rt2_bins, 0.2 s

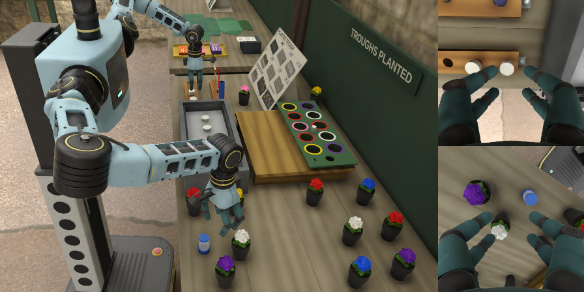R 422 -326 152, 0 1 -100, -62 79 1, 48, tips 19 -33 131, 19 32 131, -19 32 131, -19 -32 131. L 299 479 133, -1 -1 -100, 15 -99 1, 34, tips 19 25 131, 19 -25 131, -19 -26 131, -19 25 131. Base. Camera 412 -983 862, 0 81 -59, 100 2 2

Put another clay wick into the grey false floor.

0 128 128 128 128 128 128 144 128 128 128 128 128 128 128 128 128 128 128 128 120 157 112 128 127 128 178 128 128 128 128 128 128 128 128 128 128 128 128 128 128 128
